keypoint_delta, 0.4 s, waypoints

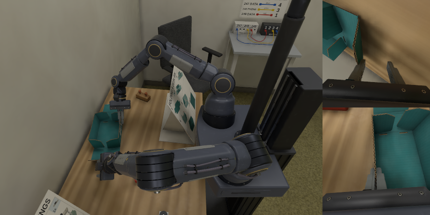R -224 858 826, 3 82 -58, -100 -1 -6, 2. L -282 860 532, -55 75 36, 7 47 -88, 52. Base. Camera 904, 0 67 74, 100 0 0

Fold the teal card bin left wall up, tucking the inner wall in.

R500501498496500500505500501 L496522526494480563496437541 B500500500
